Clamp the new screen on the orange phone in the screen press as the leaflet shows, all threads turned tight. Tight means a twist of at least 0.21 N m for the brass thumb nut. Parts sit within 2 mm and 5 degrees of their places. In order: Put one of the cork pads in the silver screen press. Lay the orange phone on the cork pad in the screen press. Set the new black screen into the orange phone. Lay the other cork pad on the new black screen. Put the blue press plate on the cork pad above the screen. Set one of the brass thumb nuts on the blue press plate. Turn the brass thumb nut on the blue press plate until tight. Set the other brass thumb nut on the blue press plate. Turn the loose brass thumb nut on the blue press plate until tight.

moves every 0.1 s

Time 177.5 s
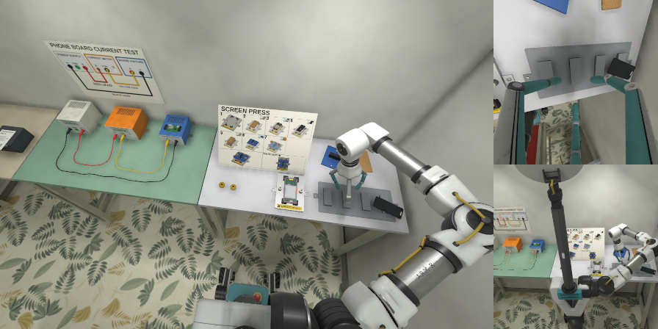C561 R606728346529594483574467441069t500459700i536521699m464520699e627637284

R573502485481458500500t500499500
R572504485480457500500
R570506486479457501500
R566508487478458502500
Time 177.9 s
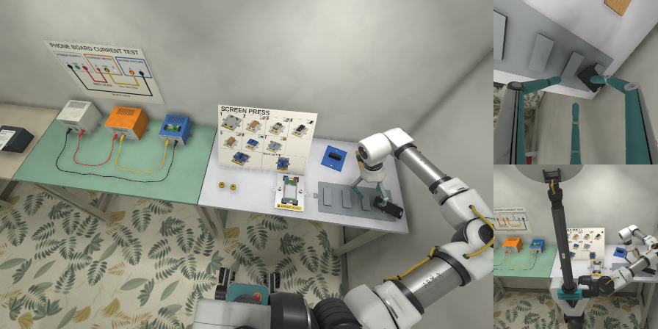C561 R632729341537590478591460493069t500459700i536521699m464520699e632640276

R560510488477460503500
R551510490478464503500
R540509492481469502500
R528507494485476502500e502509499
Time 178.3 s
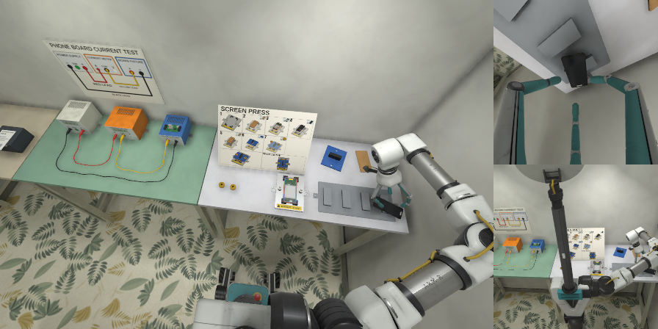C561 R650733337544585473586468539069t500459700i536521699m464520699e633642274

R518505495489483501500e502510499
R511503497493489501500
hold
hold
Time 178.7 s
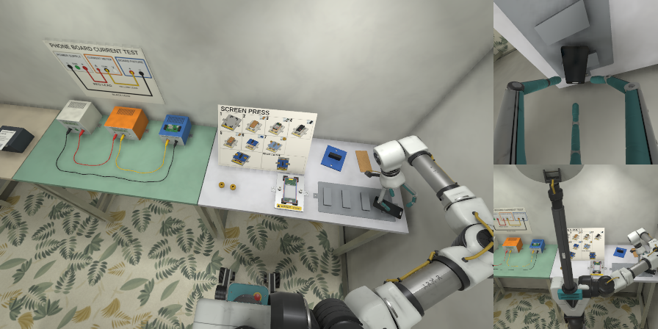C561 R654734337547584471581473552069t500459700i536521699m464520699e634645273

hold
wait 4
R500503497
R502508496
R503513495
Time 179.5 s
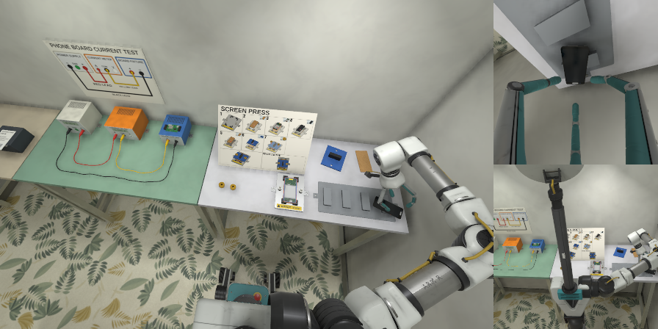C561 R654736336547583471581472552069t500459700i536521699m464520699e634645273

R504516495
R503517495
R502516496500500499500
R500511498
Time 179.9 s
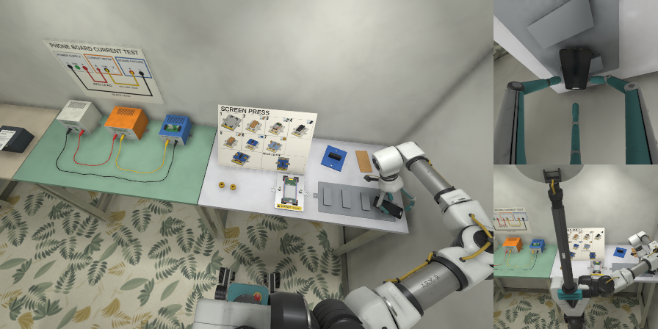C561 R656742335547583471581472552069t500459700i536521699m464520699e634648273

R499507499
R499503499
R499501499t500503500i498499500m503499500
R498500499t500509500i493496500m507496500
